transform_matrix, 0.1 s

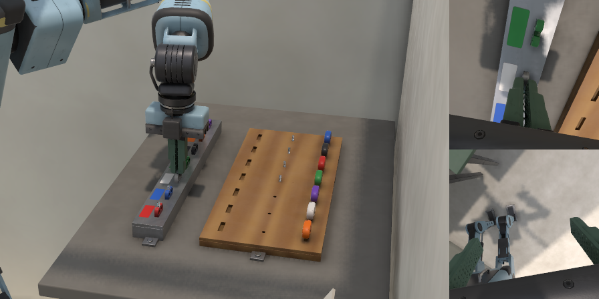R 331 -320 332, 0 0 -100, 0 -100 0, 110. L 353 372 59, 0 0 -100, 83 55 0, 4. Base. Camera 1327 -462 720, -64 63 -44, 70 72 1
right matrix: 1.000 0.000 0.000 0.331 0.000 -1.000 0.000 -0.320 0.000 0.000 -1.000 0.332; gripper: 0.110
left matrix: -0.552 0.834 -0.002 0.353 0.834 0.552 0.001 0.372 0.002 -0.001 -1.000 0.059; gripper: 0.004
base: 0.000 0.000 0.000

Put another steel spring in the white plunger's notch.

left matrix: -0.552 0.834 -0.003 0.353 0.834 0.552 -0.001 0.372 0.001 -0.003 -1.000 0.059; gripper: 0.018
